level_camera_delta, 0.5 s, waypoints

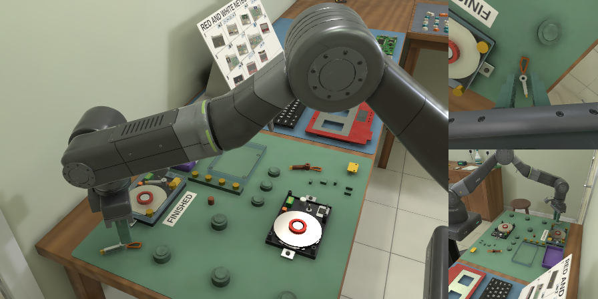R -201 570 517, 0 100 0, 28 0 -96, 21. Base. Camera 616, -1 59 81, 100 2 0

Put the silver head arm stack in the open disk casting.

R497525501499502500500 B500500500
